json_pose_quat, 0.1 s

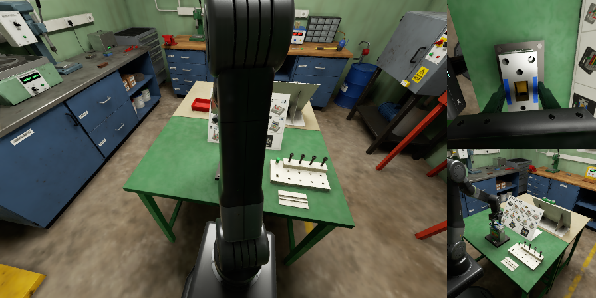R 446 59 1014, 0 0 -100, 100 1 0, 58. Base. Camera -88 15 1538, 70 13 -70, 18 -98 0
{"arm": {"position": [0.446, 0.059, 1.014], "rotation": [0.002, 0.702, 0.712, 0.000], "gripper": 0.058}, "base": [0.000, 0.000, 0.000]}

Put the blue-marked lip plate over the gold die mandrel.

{"arm": {"position": [0.446, 0.059, 1.005], "gripper": 0.048}}
